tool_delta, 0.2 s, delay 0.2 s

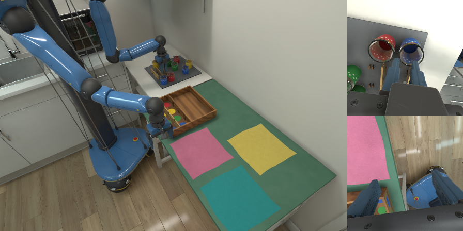R -112 759 580, 0 100 0, -86 0 -51, 94. L -126 803 1256, 0 100 -1, -87 -1 -49, 22. Base. Camera 920, -5 71 70, 100 7 0

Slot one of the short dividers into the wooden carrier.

R500500500 L427499499501500501500 B500500500
